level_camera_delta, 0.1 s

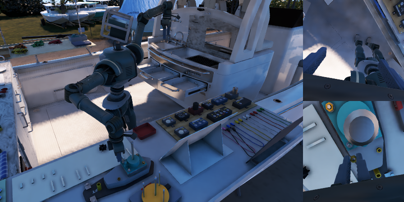R -167 748 708, 0 100 -1, 36 -1 -93, 14. L 115 330 1574, 0 100 0, -31 0 -95, 110. Base. Camera 865, 0 51 86, 100 0 0

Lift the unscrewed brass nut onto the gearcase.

R481506484500519500494 L500500500 B500500500
